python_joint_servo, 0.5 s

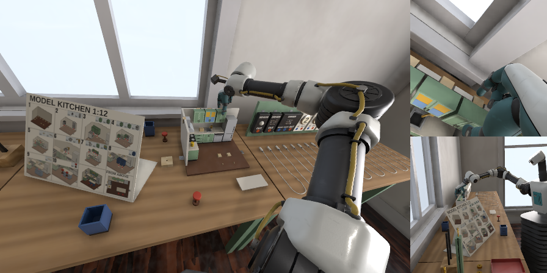R joints 1 114 92 87 -51 46, 516 -604 200, 0 -1 -100, 85 -53 1, 31, tips 15 15 124, 15 79 125, 6 43 73, -10 40 63, -21 39 58. Torso joints 199. Base. Head -45 30. Camera 145 -70 503, 51 -61 -61, -70 -71 13
arm.servo_j([0.025, 1.996, 1.614, 1.516, -0.891, 0.800])
arm.gripper.move(0.031)
arm.move_thumb(0.015, 0.015, 0.124)
arm.move_index(0.015, 0.079, 0.125)
arm.move_middle(0.006, 0.043, 0.073)
arm.move_ring(-0.010, 0.040, 0.063)
arm.move_little(-0.021, 0.039, 0.058)
torso.move(0.199)
base.move(0.000, 0.000, 0.000)
head.move(-0.787, 0.523)

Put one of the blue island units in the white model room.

arm.servo_j([-0.100, 2.216, 1.540, 1.725, -0.747, 0.871])
arm.move_middle(0.006, 0.043, 0.074)
arm.move_ring(-0.010, 0.040, 0.066)
arm.move_little(-0.021, 0.039, 0.059)
